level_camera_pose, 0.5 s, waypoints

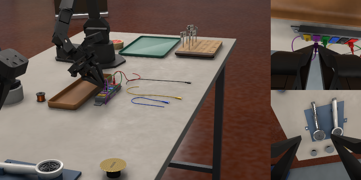R -299 343 780, -1 100 1, 47 -1 88, 66. L -120 490 1362, 67 71 -24, 32 3 95, 8. Camera 542, -1 35 94, 100 3 0
R425586445499600501547499588066 L470622591567571476532503595008

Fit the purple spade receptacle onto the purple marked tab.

L470623591567570476532502595000
